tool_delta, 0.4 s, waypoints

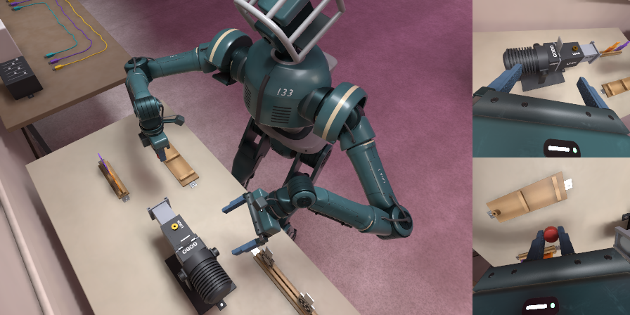R -252 854 667, 0 100 0, 53 0 -85, 26. L -11 787 367, -79 58 -19, -23 0 97, 109. Base. Camera 1008, 0 79 61, 100 0 0

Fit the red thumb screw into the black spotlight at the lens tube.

R467624441500500449474 L500500500500500500500 B500500500
